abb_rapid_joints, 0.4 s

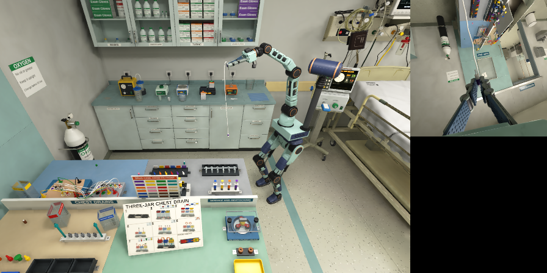R joints -3 5 -4 57 1 46 -1, 656 -5 1639, 95 -1 -31, 1 100 -1, 9. Torso joints 400. Base. Camera 1285 1277 2056, -27 -76 -59, -94 33 0
MoveAbsJ [-3.0,5.2,-4.1,56.8,0.9,45.8,-0.9], vmax, fine, tool0;
g_MoveTo 9.4;
Set_torso [400.2];
Set_base [0.0,0.0,0.0];

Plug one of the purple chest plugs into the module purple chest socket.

MoveAbsJ [-3.0,5.2,-4.1,56.8,0.8,45.8,-0.8], vmax, fine, tool0;
g_MoveTo 0.0;
Set_base [14.7,-10.9,0.2];
